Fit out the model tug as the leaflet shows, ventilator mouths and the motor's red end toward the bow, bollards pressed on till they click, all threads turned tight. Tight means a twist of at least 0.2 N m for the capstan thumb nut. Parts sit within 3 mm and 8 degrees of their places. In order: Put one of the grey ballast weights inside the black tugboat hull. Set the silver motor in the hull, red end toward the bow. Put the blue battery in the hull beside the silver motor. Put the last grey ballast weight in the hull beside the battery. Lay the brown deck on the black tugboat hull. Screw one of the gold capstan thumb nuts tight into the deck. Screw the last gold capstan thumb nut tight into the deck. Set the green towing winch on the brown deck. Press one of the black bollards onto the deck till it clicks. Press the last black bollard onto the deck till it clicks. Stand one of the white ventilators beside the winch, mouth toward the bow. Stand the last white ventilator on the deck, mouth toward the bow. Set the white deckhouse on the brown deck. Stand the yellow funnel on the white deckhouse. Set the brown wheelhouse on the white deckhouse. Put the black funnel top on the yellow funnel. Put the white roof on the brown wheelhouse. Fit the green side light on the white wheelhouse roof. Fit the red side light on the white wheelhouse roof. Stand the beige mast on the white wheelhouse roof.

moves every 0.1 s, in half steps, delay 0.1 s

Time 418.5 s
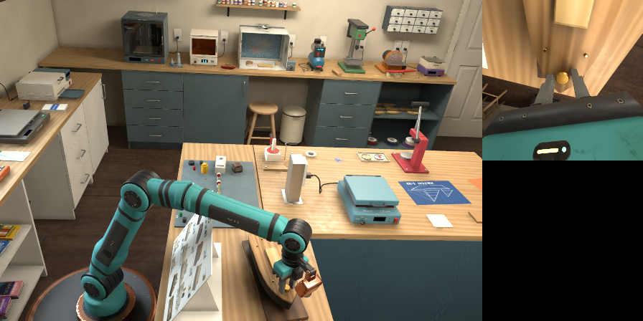C530 R552757481499600500578501562033

R498496501500360500500
R498498501500360500500
R498496501500360500500
R498496502500360500500
R498496502500360500500
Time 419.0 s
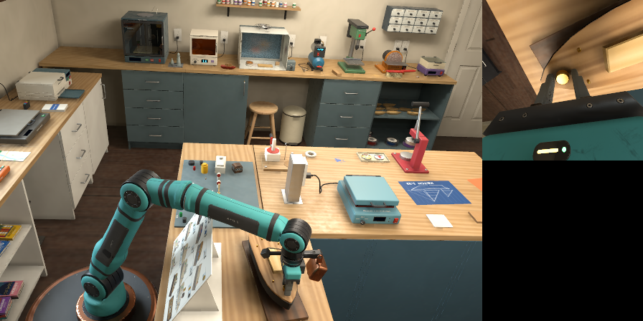C530 R552756481500600500486500599033

R497498501500360500500
R499498502500360500500
R499498501500360500500
R498496501500360500500
R498496501501360502500
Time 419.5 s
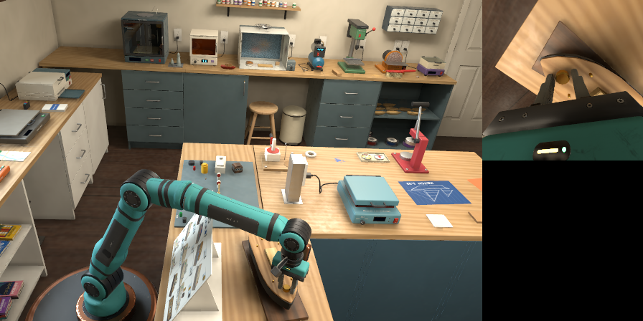C530 R552756481500600500408500538033

R498496502500376502500
R498498502500418500500
hold
hold
hold
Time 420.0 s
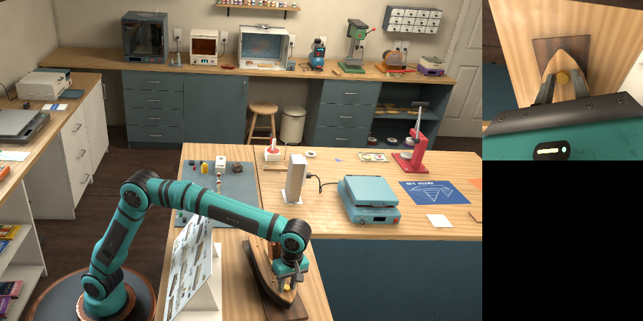C530 R552756481500600500407500463033

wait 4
R499498502
hold
hold
R497498503
hold
hold
R499496502500500500487
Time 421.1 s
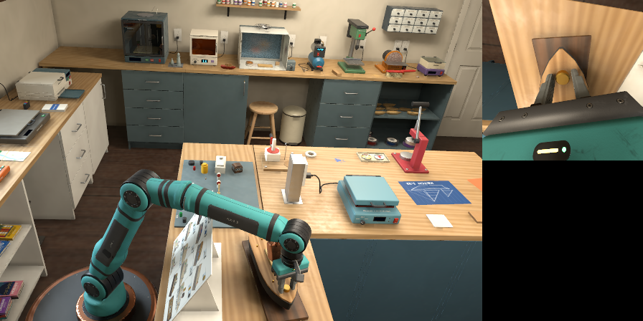C530 R552757481500600500407500463033

hold
hold
hold
R497498501500502500500
R497498501500536500495
R497498501500580500500
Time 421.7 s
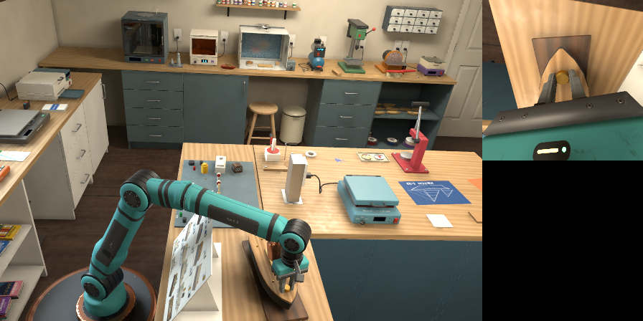C530 R552757481500600500407500464025

R497498501500614500500
R498498502500630500500
R498496502500634500500
R498496502500634500500
R498496501498634501500
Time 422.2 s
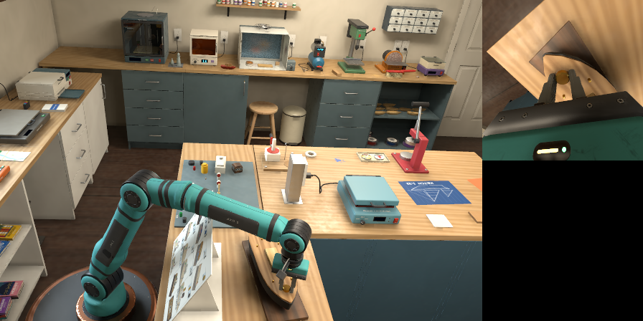C530 R552757481500600500411500546025

R498496501498634501500
R499496501499634499500
R499496502498634499500
R497496501498636499500
R498496502498636500500
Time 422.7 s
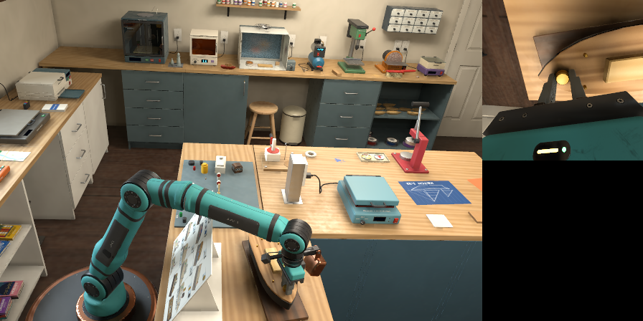C530 R552757481500600500480500598025

R498496502498636500500
R498496502498634500500
R498496501498634501500
R498496501497634499500
R499496501499634499500
